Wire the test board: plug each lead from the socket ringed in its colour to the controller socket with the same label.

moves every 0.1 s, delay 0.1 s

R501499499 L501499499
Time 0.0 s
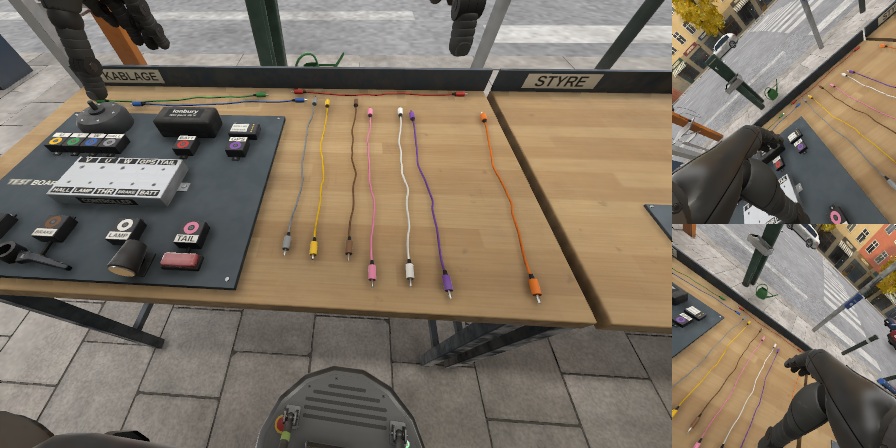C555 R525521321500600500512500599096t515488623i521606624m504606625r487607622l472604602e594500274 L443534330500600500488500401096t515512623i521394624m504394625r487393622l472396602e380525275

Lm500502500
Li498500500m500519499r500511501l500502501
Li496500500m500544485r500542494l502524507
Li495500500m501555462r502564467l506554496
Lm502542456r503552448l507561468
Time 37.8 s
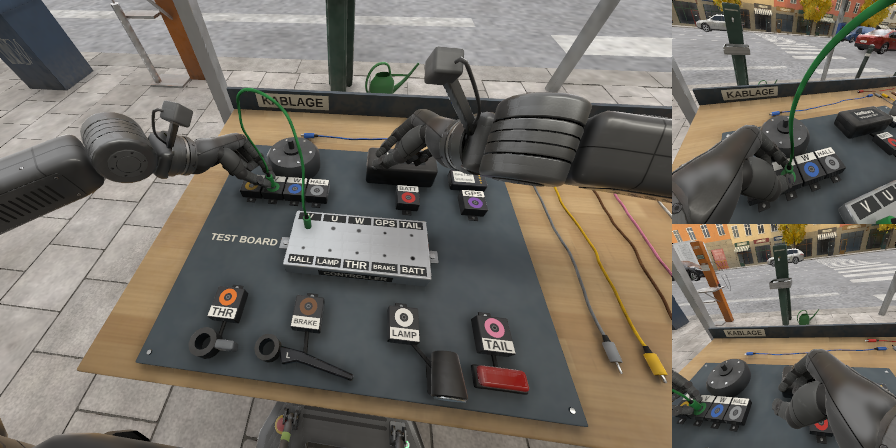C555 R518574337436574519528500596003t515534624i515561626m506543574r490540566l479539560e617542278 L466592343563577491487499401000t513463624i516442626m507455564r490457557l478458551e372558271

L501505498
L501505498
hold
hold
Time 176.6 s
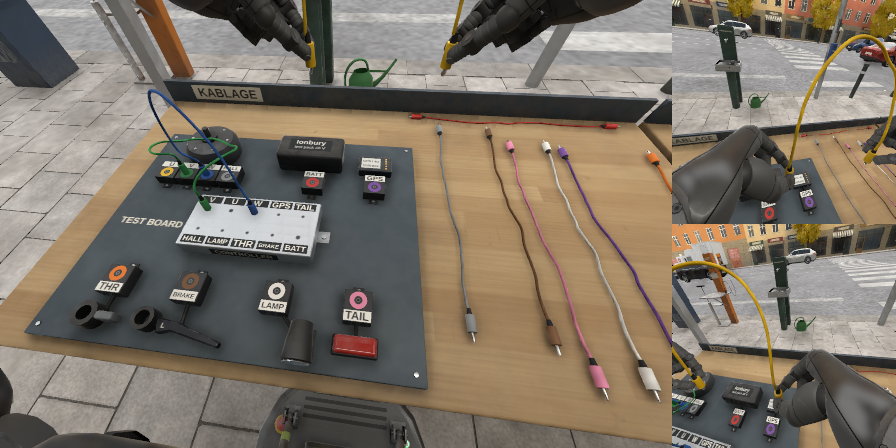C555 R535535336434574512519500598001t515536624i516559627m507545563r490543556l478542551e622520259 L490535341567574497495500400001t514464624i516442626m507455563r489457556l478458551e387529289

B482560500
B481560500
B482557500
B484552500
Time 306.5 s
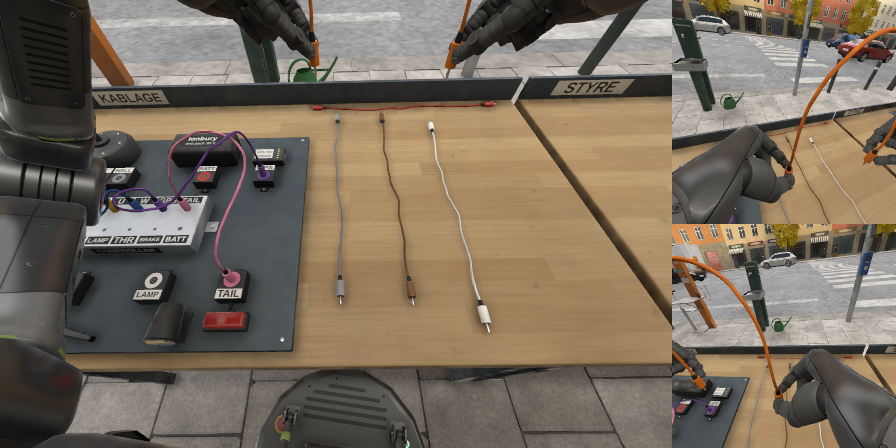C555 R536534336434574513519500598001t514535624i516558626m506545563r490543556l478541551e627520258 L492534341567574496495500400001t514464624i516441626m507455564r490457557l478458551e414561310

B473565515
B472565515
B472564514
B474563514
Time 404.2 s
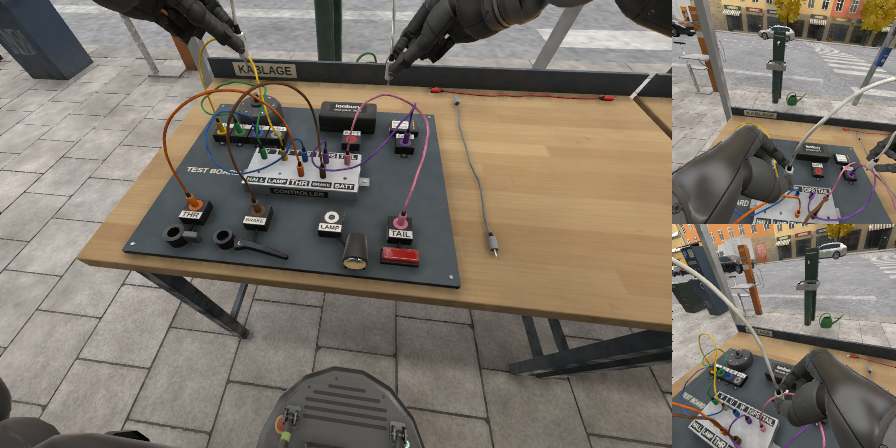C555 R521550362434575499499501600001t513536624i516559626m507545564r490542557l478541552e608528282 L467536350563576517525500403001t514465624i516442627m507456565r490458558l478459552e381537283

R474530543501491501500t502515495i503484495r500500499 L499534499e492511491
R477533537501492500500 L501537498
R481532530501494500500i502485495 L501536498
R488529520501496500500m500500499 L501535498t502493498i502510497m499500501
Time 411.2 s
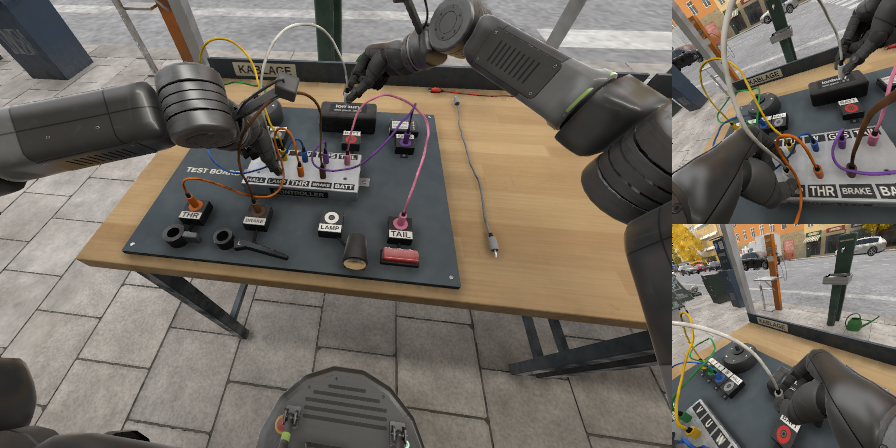C555 R506574386435575487481500598000t514537625i515560627m507544565r490542558l478541553e582547300 L470588349523597507527500404010t515471624i515435625m506456574r490460566l479461559e391546295

L500499499
hold
hold
L501500499
Lt500497500i500502500
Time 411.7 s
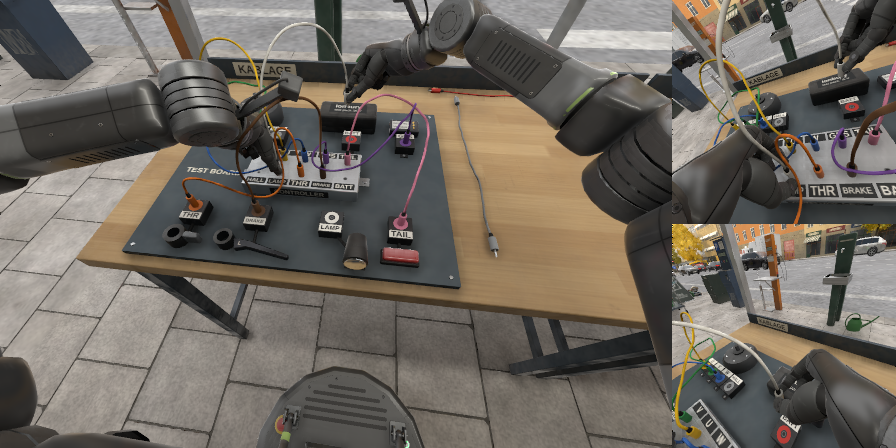C555 R506574386435575487481500598000t514537625i515560627m507544565r490542558l478541553e582547300 L470588349522597506527500404010t515471624i515435625m506456574r490460566l479461559e391546296

Lt500495500i500505500
Lt500495500
Lt500495500i500505500
Lt500496500i501505500
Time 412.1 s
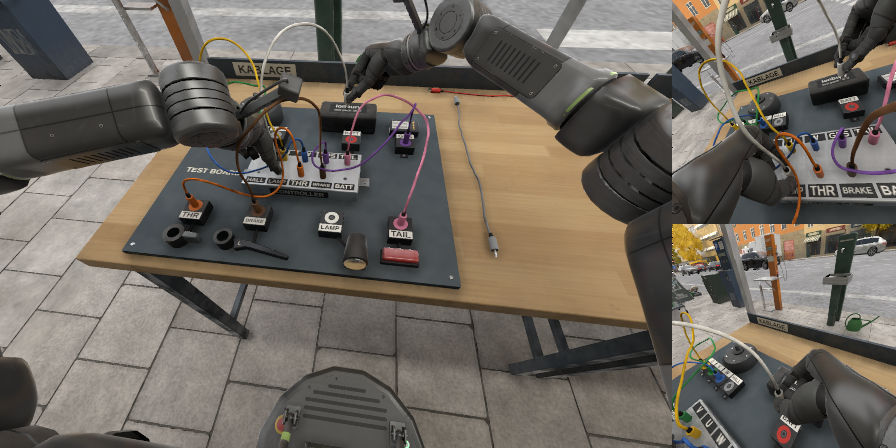C555 R506574386435575487481500598000t514537625i515560627m507544565r490542558l478541553e582547300 L470589349522597506527500404004t515467624i515439625m506456574r490460566l479461559e391546295

L501500499t500496500i500501500
Lt501486496i502515495m500500499r500500499l500500499
L501500499499500500500t503471488i505529487m500500497r500500497l500500498
L501501499498500500500t505462479i508538478l500500497
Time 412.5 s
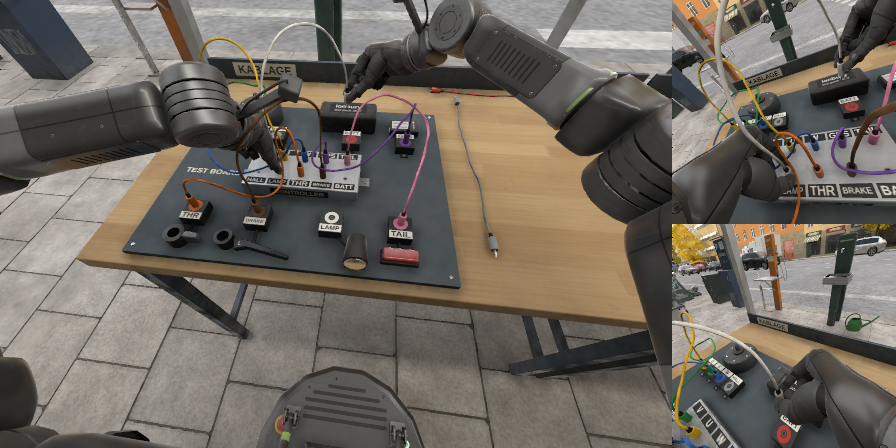C555 R506574386435575487481500598000t514537625i515560627m507544565r490542558l478541553e582547300 L470589350522597506527500404000t515464625i516441626m506456574r490460565l479461559e391546296

L501502499m500500497r500500497
L500504498m500500497r500500497l501499498
L500506497m500500497r500500497l501499498
L500509497m500500497r500500497l501499498
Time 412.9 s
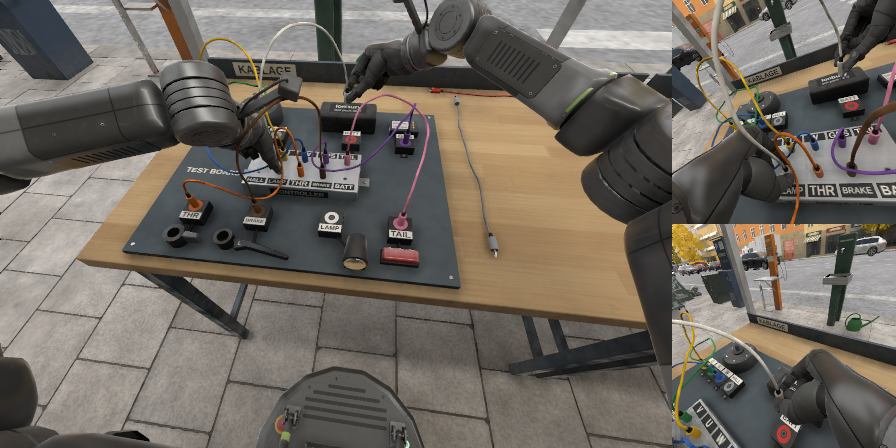C555 R506574386435575487481500598000t514537625i515560627m507544565r490542558l478541553e582547300 L470589350522597505527499404000t514462624i516442626m506456570r490460562l479460556e391546296

L500511497
L499510497t507464481i508538478m500500497r500499497l500500498
L499510497
hold
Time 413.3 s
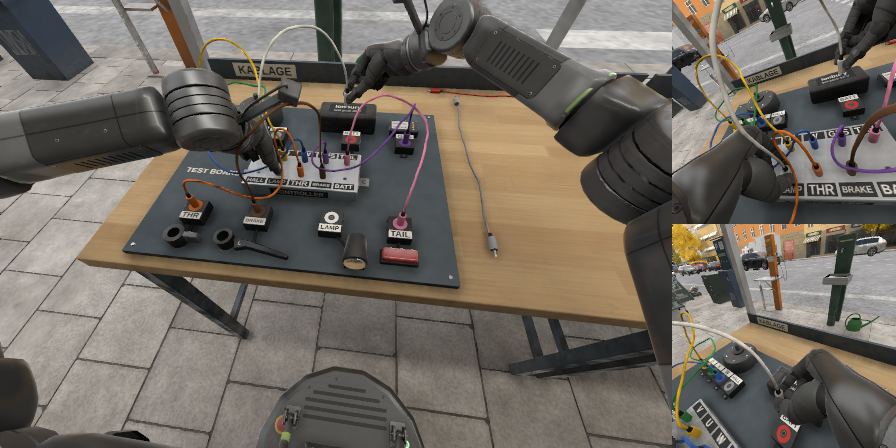C555 R506574386435575487481500598000t514537625i515560627m507544565r490542558l478541553e581548300 L470590350523597506527500404000t513462623i516442626m506456567r491460559l479460553e391547296

Lm500500497r499499498l500499498
hold
hold
L500505498499500501500i508538478m500499499r500498499l500499499
L501502499500500500500
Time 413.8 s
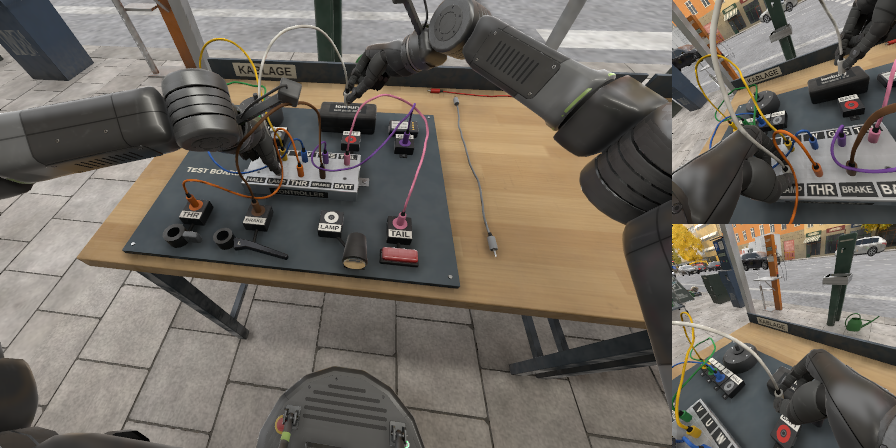C555 R506574386435575487481500598000t514537625i515560627m507544565r490542558l478541553e581548300 L470590350523597506527500404000t513462623i516442626m506456563r490459556l478459551e390547296

L501500499
hold
L500499498
hold
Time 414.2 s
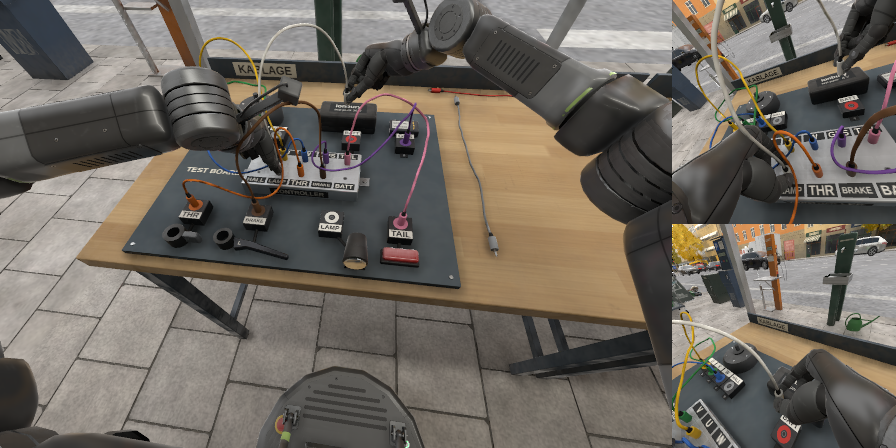C555 R506574386435575487481500598000t514537625i515560627m507544565r490542558l478541553e582547300 L470590350523597506527500404000t513462624i516442626m506455563r490457556l478458551e391547295

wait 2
Lt505473488i505529486m500500502r500501502l500501501
Lt503491497i502511496m500501507r500502506l501502505
L501499499t502505500i499497499m500501506r500502509l501501506
L501499499t502507501i499495500m500501508l501502507
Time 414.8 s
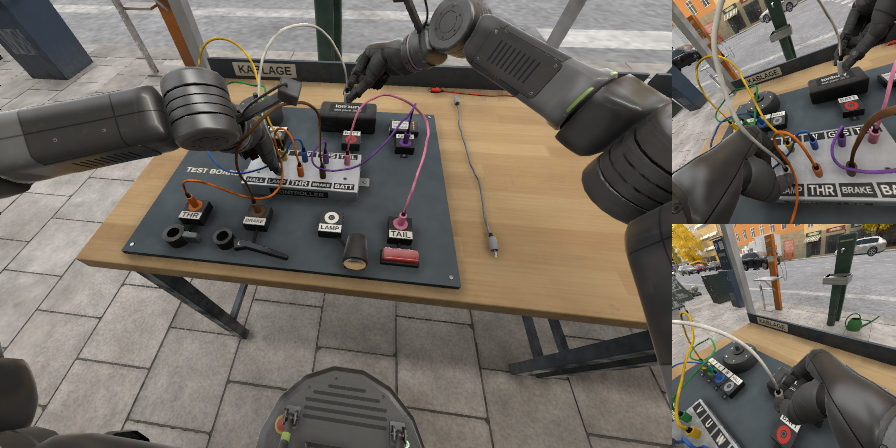C555 R506574386435575487481500598000t514537625i515560627m507544565r490542558l478541553e582547300 L470590349523597506527500404000t513463624i517442626m507456565r490458558l478459552e391547295

Lt502507501i499496500
Li499497500m500501504r500500502
Lt500501500i499499500m500500502l500500501
R500497498 L500497499t500501500i500498500
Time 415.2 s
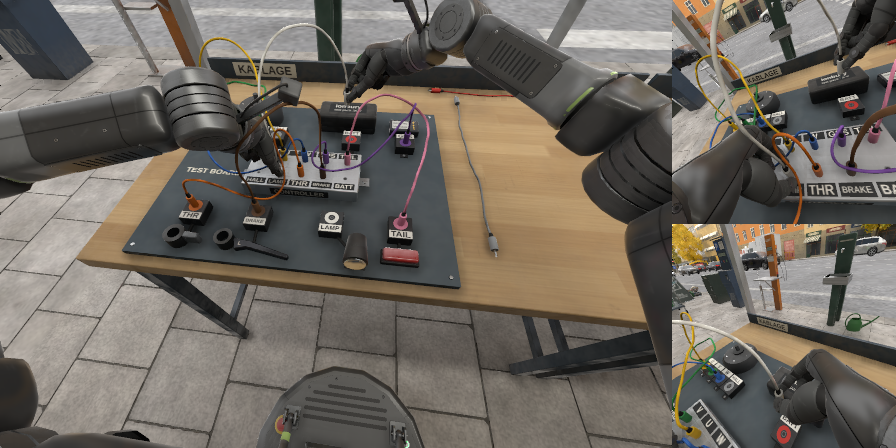C555 R506574386435575487481500598000t514537625i515560627m507544565r490542558l478541553e582547300 L470590349523597506527500404008t516470625i515437625m507457574r490460565l479461559e391547295

R500487496 L497492498
R500474493500501501500 L492485496i500499500e495492494
R500461490 L486478494e490489489
R500455487500502500500e505472494 L481473493501500499500
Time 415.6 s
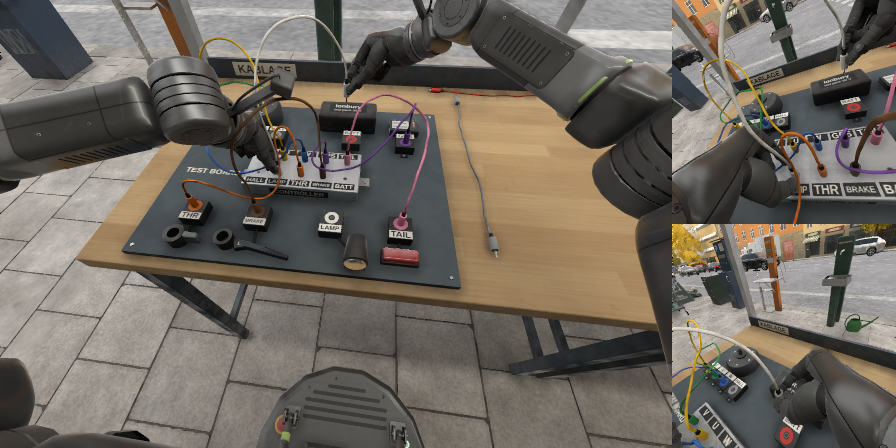C555 R506567384434574488482500598000t514537625i515560627m507544565r490542558l478541553e582545299 L468586349523597506527500404010t515471625i515435626m507457574r490459566l479461559e389546294

R499454482 L476472493501500496500
R498458476500503500500 L472476494502501493500t500496500i500503500
R497469466500505500500 L468482494504501488500t500495499i500504499
R496477455500506500500 L466488495505501482500t501483495i502516495m500500498r500500498l500500499
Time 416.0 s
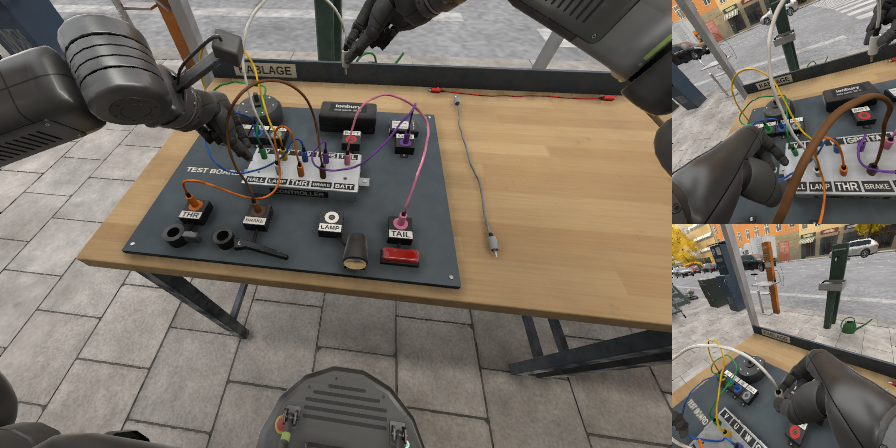C555 R505550377434574490486500599000t514537625i515560627m507544565r490542558l478541553e586533296 L457576346530595508526500404008t515469625i515437626m507457574r490459566l479461559e381543285

R494487444500507500500i502490497e531471473 L466495495505502479500t499499500i500503500m499500500r500500501l500500501
R493494437500508500500t502510497i502489497e528468470 L468500496505502478500t501488496i502511496m500500499r500500499l500500499
R492499434500509500500t502508497i502490497m500501499r500500499l500501499e521469471 L473501496505502481500t499506502i499494502m500500501r500500501l500500501
R492501434499509500500t501510497i501489497e516473473 L479502497504501484500t501496499i501504499m500500499l500500499
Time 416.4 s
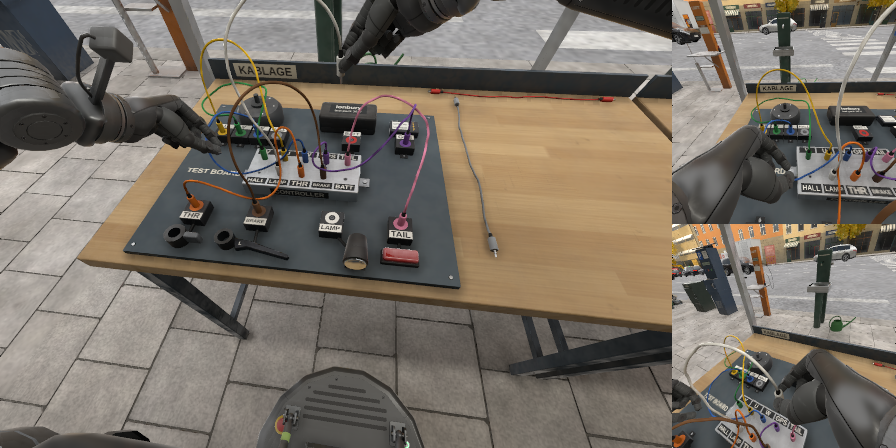C555 R503546355434575498497499600000t514537625i516559627m507544565r490542558l478541553e599521286 L445574345556582514524500403000t516459622i517447623m506457573r490460565l479461559e369549263

R492501437499508500500t502511496i502488496r500501498e510476477 L489500499503501491500t501494498i501507498m500500497r500500497l501500497
R493505442499507500500t502513496i502487496m500500499l500500499e506481482 L497500500501500497500t500500501i500499500m500500501r500500501l501500500
R495512453499506500500t502514495i502486495m500500498e502488489 Lt499506502i499494502m500500502r500500501l500500501
R496517465500504500500t502516495i502485495e500495496 Lm500500502l500500502
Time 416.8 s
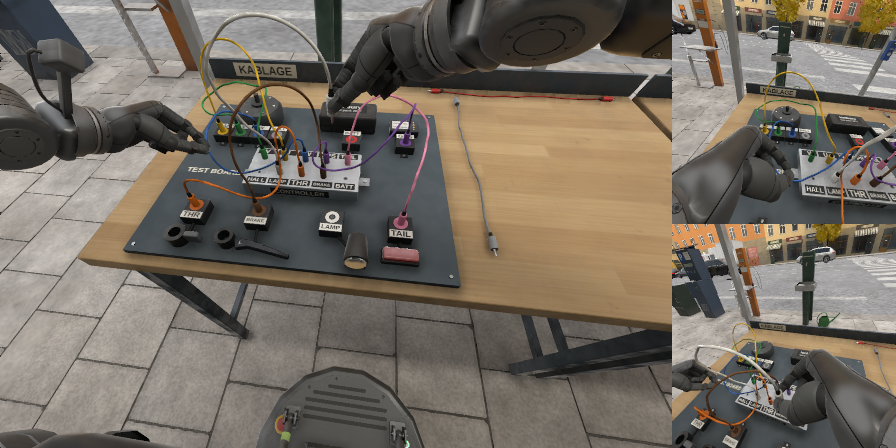C555 R500547331434575506508499600000t514536625i516559627m507545564r490543557l478542552e604512276 L441574345565574516523500403000t516460623i517446623m506457573r490460565l479461558e366551253

R498525479500502500500t502514496i502487496e499503503 L501499499500500500500
R499531490499501500500t502509497i502491497
R500535497t502508498i501492498m500500501 Lt500501500
R500536499m500500502r500500501l501500501
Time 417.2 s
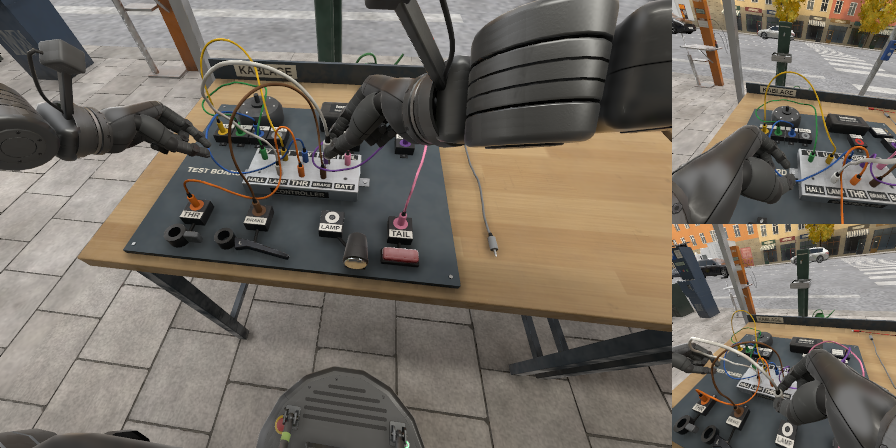C555 R499559323434575508512500599000t514536625i516559627m507545563r490543556l478541551e604512277 L441575345565574516523500403001t515465624i516442625m506456574r490460566l479461559e366551253

R501537499e497521514
R501537499m500500502r500499502l501499502e497520513
R500535499
R500533499
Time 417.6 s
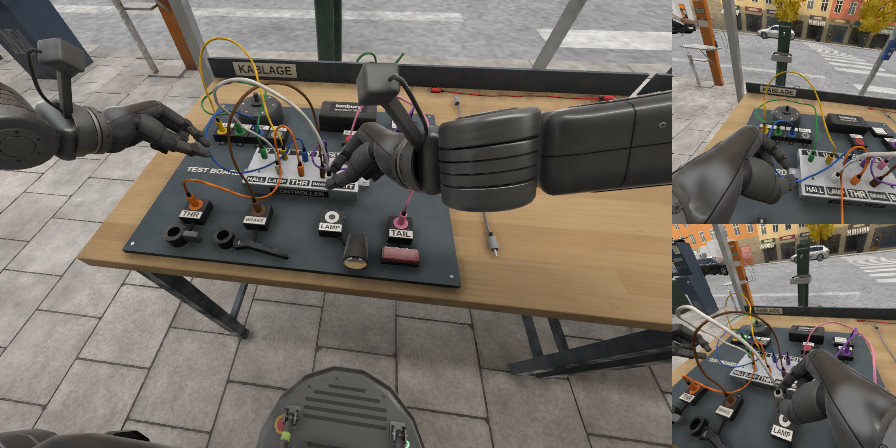C555 R499574323434575508512500599001t514536625i516559627m507545565r490542558l479541553e604520282 L441574345565574516523500403001t515465624i516442625m506456574r490460566l479461559e366551253

R501528499
R501522499
R501512499
hold
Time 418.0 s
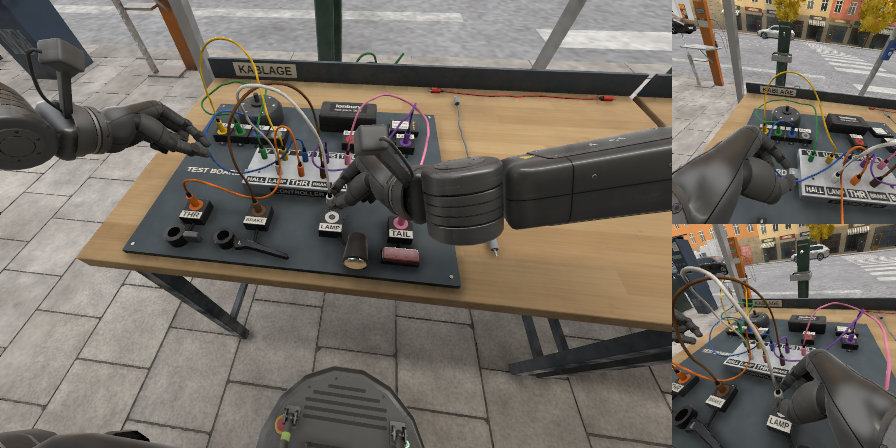C555 R498585323434575507511500599001t514536625i516559627m507545566r490542559l479540553e603530286 L441574345565574516523500403001t515465624i516442625m506456574r490460566l479461559e366551252

hold
hold
hold
hold
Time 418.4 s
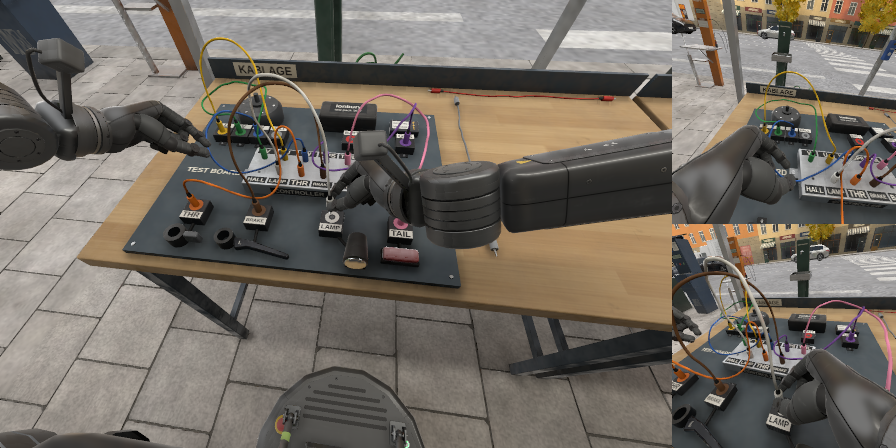C555 R499586323434575508512500599001t514536625i516559627m507545566r490542559l479540553e604531287 L441574345565574516523500403001t515465624i516442625m506456574r490460566l479461559e366551253

hold
hold
R502502500
R503506500e499503501
R503508500e499502501
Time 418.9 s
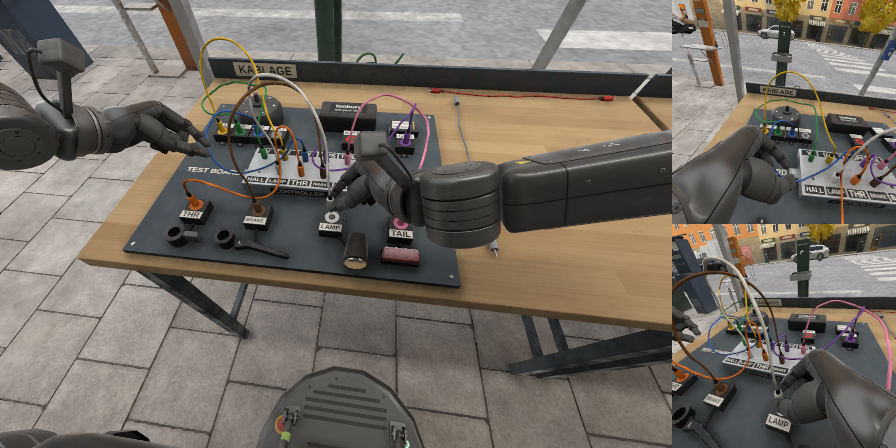C555 R499586323434575508512500599001t514536625i516559627m507545566r490542559l479540553e604531287 L441574345565574516523500403001t515465624i516442625m506456574r490460566l479461559e366551253

R502506499e500503501
R501505499
R501507499
hold
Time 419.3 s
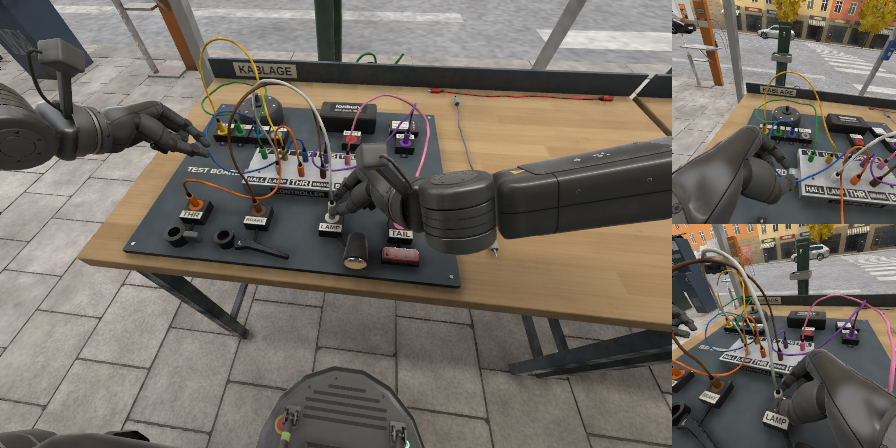C555 R499590323434575508512500599001t514536625i516559627m507545566r490542559l479540553e604533287 L441574345565574516523500403001t515465624i516442625m506456574r490460566l479461559e366551253

hold
Rt500509497i501490497
Rt500511496i501489496m500500499r500501499l500501499
Rt500512496i501487496m500500498r500501498
